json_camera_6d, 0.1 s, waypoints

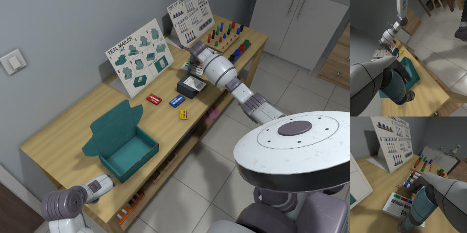R 118 -334 1649, -21 51 83, 48 -69 54, 104, tips 21 -4 153, 30 121 155, 5 121 155. L -282 285 975, -27 39 88, -68 57 -46, 30, tips 21 -33 153, 30 -83 154, 5 -83 154. Base. Camera 1920, 2 -62 -79
{"right": {"position": [0.118, -0.334, 1.649], "rotation": [-0.852, -0.514, 0.101, 0.480, -0.689, 0.543], "gripper": 0.104, "thumb": [0.021, -0.004, 0.153], "index": [0.030, 0.121, 0.155], "middle": [0.005, 0.121, 0.155]}, "left": {"position": [-0.282, 0.285, 0.975], "rotation": [0.680, 0.724, -0.116, -0.682, 0.567, -0.462], "gripper": 0.030, "thumb": [0.021, -0.033, 0.153], "index": [0.030, -0.083, 0.154], "middle": [0.005, -0.083, 0.154]}, "base": [0.000, 0.000, 0.000]}

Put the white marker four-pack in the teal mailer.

{"right": {"position": [0.117, -0.332, 1.650], "rotation": [-0.852, -0.514, 0.101, 0.480, -0.689, 0.543], "gripper": 0.104, "thumb": [0.021, -0.004, 0.153], "index": [0.030, 0.122, 0.155], "middle": [0.006, 0.121, 0.155]}, "left": {"position": [-0.283, 0.285, 0.975], "rotation": [0.680, 0.724, -0.117, -0.682, 0.567, -0.462], "gripper": 0.030, "thumb": [0.021, -0.033, 0.152], "index": [0.030, -0.084, 0.155], "middle": [0.006, -0.084, 0.155]}, "base": [0.000, 0.000, 0.001]}
